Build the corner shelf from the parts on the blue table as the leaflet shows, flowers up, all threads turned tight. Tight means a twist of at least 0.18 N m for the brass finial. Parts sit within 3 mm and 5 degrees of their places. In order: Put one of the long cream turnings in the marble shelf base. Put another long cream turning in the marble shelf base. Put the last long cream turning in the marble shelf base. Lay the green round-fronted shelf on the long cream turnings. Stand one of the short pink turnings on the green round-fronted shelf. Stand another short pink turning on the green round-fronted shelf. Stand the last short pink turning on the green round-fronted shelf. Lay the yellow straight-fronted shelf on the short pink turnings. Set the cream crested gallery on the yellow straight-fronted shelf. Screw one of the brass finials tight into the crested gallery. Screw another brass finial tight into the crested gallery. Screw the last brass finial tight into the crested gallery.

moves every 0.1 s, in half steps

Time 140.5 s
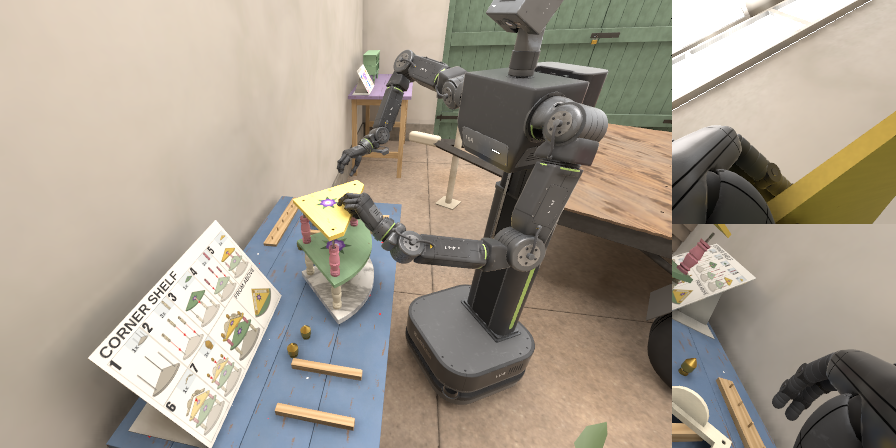C534 R504639550458587472428450452043t513511605i520567605m505567606r491534555l482533550e569554607 L500609437414514549510599490006t513480604i520461604m505461603r492463548l482465543e611635417

L501512502
L501512502501498502500
L500512500
L502510499e499500498
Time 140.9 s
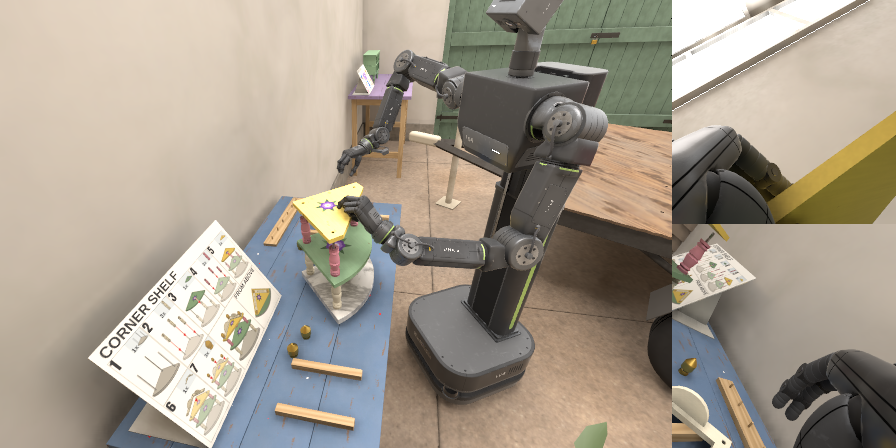C534 R504639550458587472428450452043t513511605i520567605m505567606r491534555l482533550e569554607 L499612437413514548510599490006t513480604i520461604m505461603r492463548l482465543e611635419

L504508499e501498491
L504508499e500498489
L503508497500500500500
L502508499i493515492m499511492
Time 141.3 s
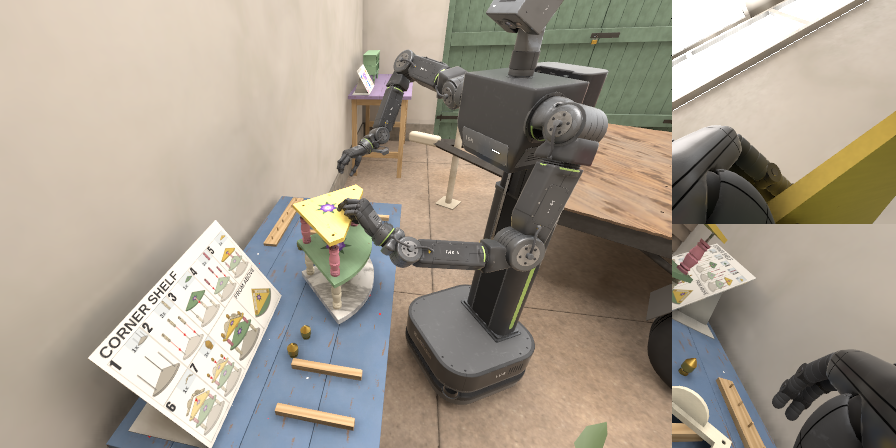C534 R504639550458587472428450452043t513511605i520567605m505567606r491534555l482533550e569554607 L499613437413513548510599490006t513480604i520461604m505461603r492463548l482465543e612635417

hold
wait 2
L504498499
hold
hold
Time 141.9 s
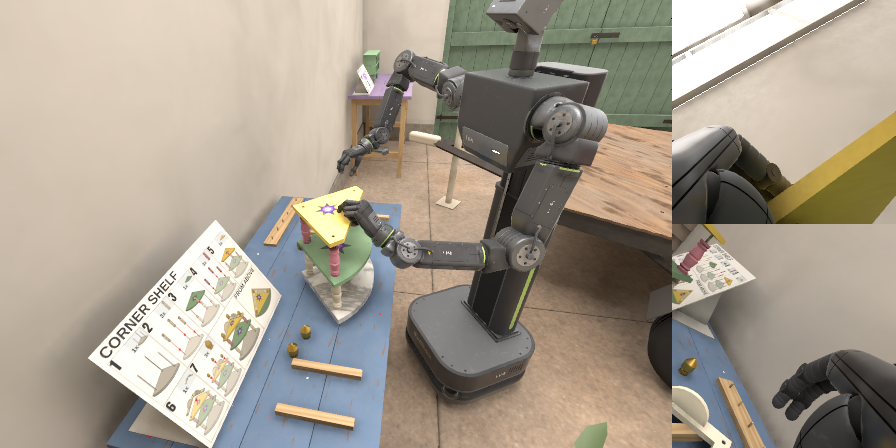C534 R504639550458587472428450452043t513511605i520567605m505567606r491534555l482533550e569554607 L499614437413514548510599490006t513480604i520461604m504461603r492463548l482465543e612635417

L504506499
L504512499
L503518497
L501518497
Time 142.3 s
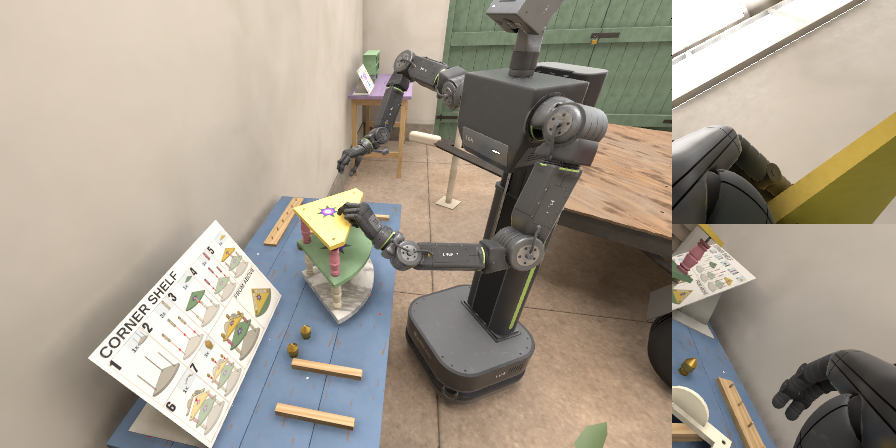C534 R504639550458587472428450452043t513511605i520567605m505567606r491534555l482533550e569554607 L499617437413514548510599490006t513480604i520461604m504461603r492463548l482465543e612636418

L501520497
L502518499t500471490i495512494m500508494
Lt500490498i498504498m500503498
L504504499t500501500i500499500m500499500
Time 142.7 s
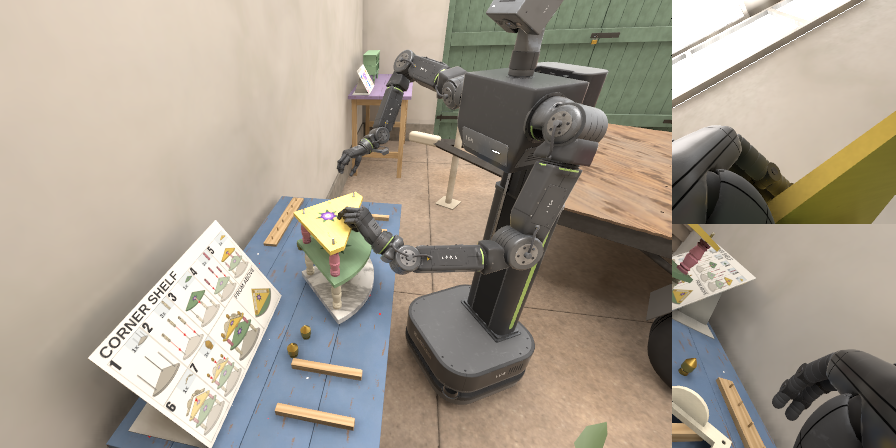C534 R504639550458587472428450452043t513511605i520567605m505567606r491534555l482533550e569554607 L499620437413514548510599490008t513481604i520461605m504461603r492463548l482465543e611636419

Lt500501500i501499500m500499500
Lt500501500i500498501m500498500
Lt500501499i500498501m500497500
Lt500503500i500494501m500492501r500500501l500501501
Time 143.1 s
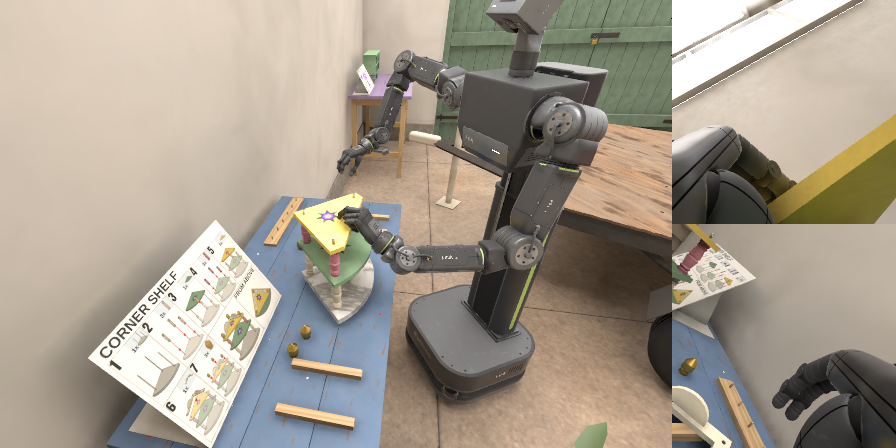C534 R504639550458587472428450452043t513511605i520567605m505567606r491534555l482533550e569554607 L499620437413514548510599490013t513484604i520458606m504458603r492463547l482465543e611636419

Lt500507500i500484501m500484502r500501502l500500502
Lt500509500i500483500m500482502r500502503l500501503
Lt500504500i500483499m501485501r500502506l501502503
Lt500499500l501502504
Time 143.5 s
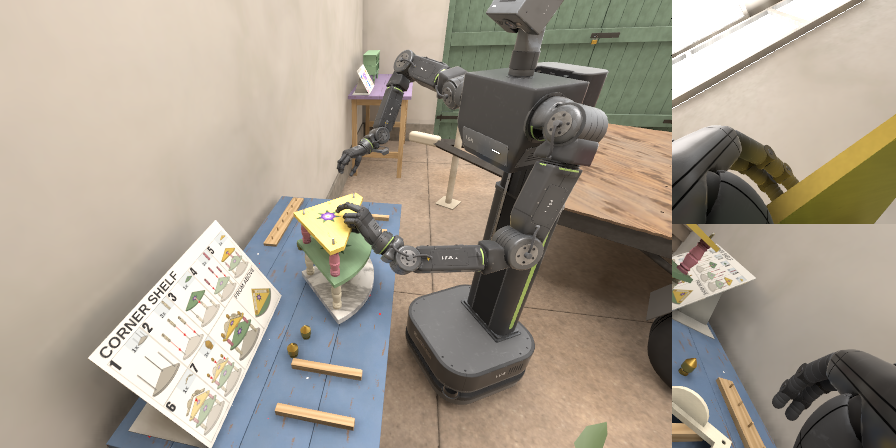C534 R504639550458587472428450452043t513511605i520567605m505567606r491534555l482533550e569554607 L499620437413514548510599490039t513491604i520440606m505439605r492465552l482467546e611636419

Lt500496500m501496500r500500503
Lt500495500r500500502l500500503
hold
hold
Lr500501501
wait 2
Ri499501501
Rt500495500i499507501m500504500r500500503l500500501
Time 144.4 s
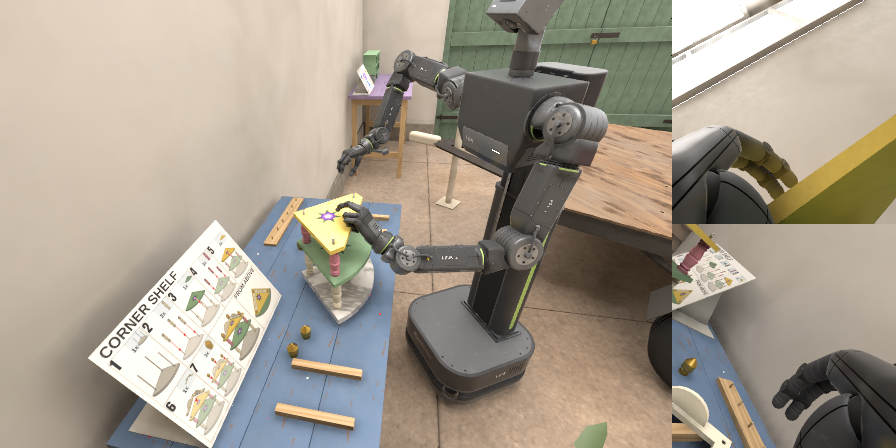C534 R504639550458587472428450452043t513511605i520567605m505567606r491534555l482533550e569554607 L499620437413513548510599490036t513485604i520437606m505437605r492466556l482467550e611636419

Rt500487500i498513501m500511501r500501521l501498512
Rt500481499i498519499m499518500r498522543l499508532
Rt500483498i498513498m498518499r497549543l495535539
Ri499509498m498513499r497551526l493552525
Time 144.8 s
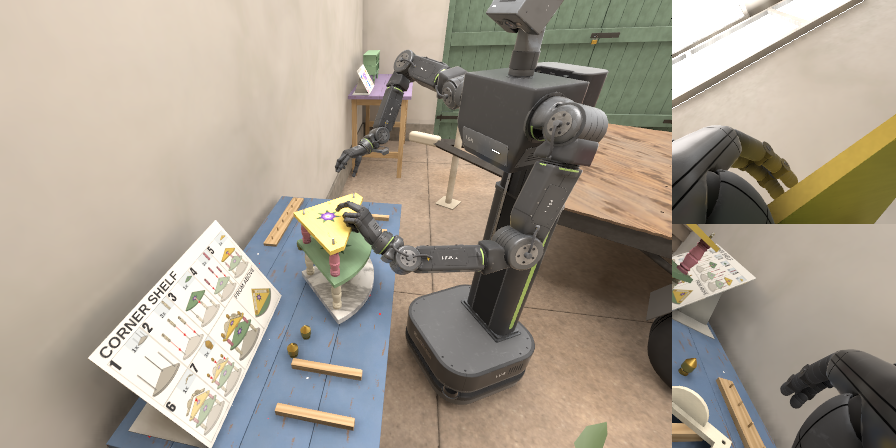C534 R504639550458587472428450452078t513494604i518585605m504583606r489552597l481540582e569554607 L499620437413513548510599490036t513485604i520437606m505437605r492466556l482467550e611636419

Rr500537505l495544506
Rm500502500r501517498l499524496
Rt500499500l500509496
Rl500505498
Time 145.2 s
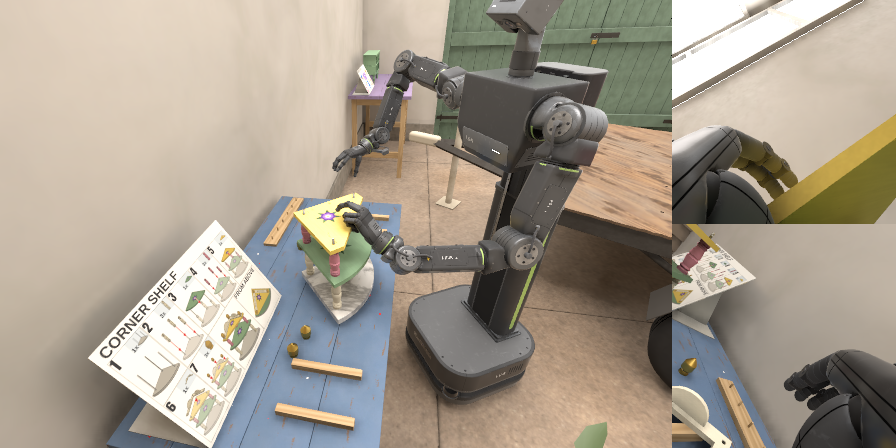C534 R504639550458587472428450452080t513490603i518589604m503590605r489590603l477585588e569554607 L499620437413513548510599490036t513485604i520437606m505437605r492466556l482467550e611636419

R498496501503504501500t500510501i500495501m500495500r500495500l500497501 L511500494
R489494504506512504500t500513501i500489501m500489500r500488500l500493503 L525500487
R477492506509522507500t500512501i500488501m500488500l500493503 L548498474e544504469
R467490510514530510500t500511500i500488500m500488500r500489500l500494503 L573498460
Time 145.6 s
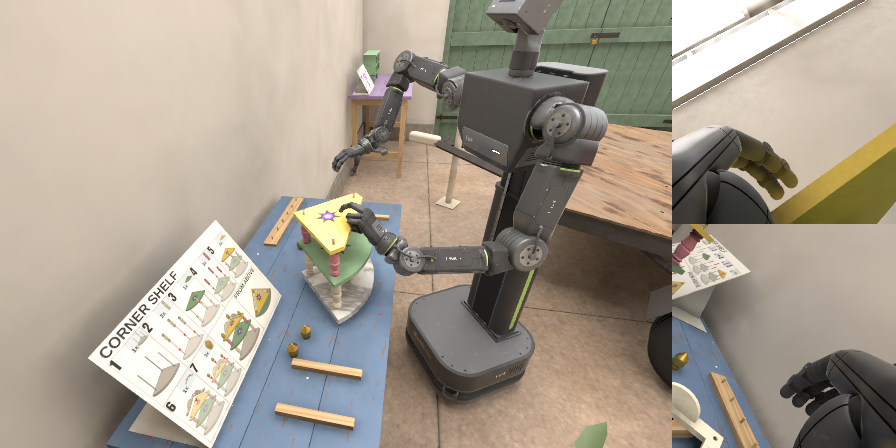C534 R502638551455586477426450455066t513501604i518579606m503580605r490580602l477579590e569555607 L502620435413514548510599490036t513485604i520437606m505437605r492466556l482467550e615636417

R462490512517536511500t500512500i500489500m500488500r500489500l500492502 L585502441499498496500
R458490513519540510500t500512500i500489500m500488500r500489500l500487501 L584508420497492486500
R456492514520542508500t500511500i500489500m500488500r500489500l500487500 L571514403496488478500
R455496512520544501500t500503500i500499500m500499500r500494500l500495500 L556518392495482470500
